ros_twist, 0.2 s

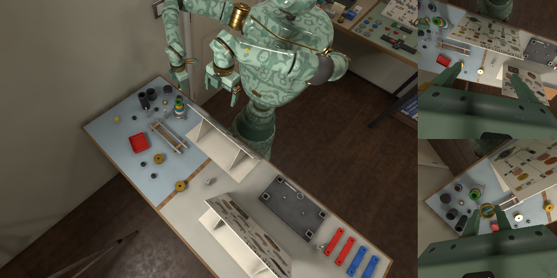R 425 -284 1089, -2 1 -100, 34 94 1, 34. L 475 -4 1294, 0 0 -100, 0 100 0, 110. Base. Camera 928 314 1941, -38 -30 -87, -66 75 2

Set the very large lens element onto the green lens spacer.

right_twist: {linear: {x: 0.000, y: 0.000, z: 0.000}, angular: {x: 0.00, y: 0.00, z: 0.00}}
right_gripper: {position: 0.028}
left_twist: {linear: {x: 0.000, y: 0.000, z: 0.000}, angular: {x: 0.00, y: 0.00, z: 0.00}}
left_gripper: {position: 0.110}
cmd_vel: {linear: {x: 0.012, y: -0.091}, angular: {z: 0.00}}
